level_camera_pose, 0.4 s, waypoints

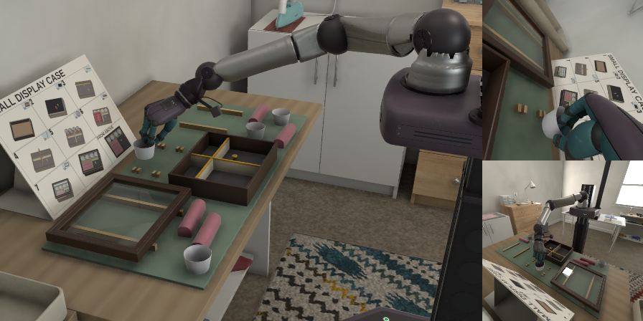R -238 721 1393, -39 91 13, -73 -22 -64, 1, tips 15 38 124, 24 54 125, 6 54 125, -10 41 57, -21 41 52. Base. Camera 1599, 0 49 87, 100 0 0
R441680598461591513427478436001t500500500i500500500m500500500r500500500l500500500 B500500500

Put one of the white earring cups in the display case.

R450672590460591507436478426000t501508497i500497499m499495498r499501499l500501499
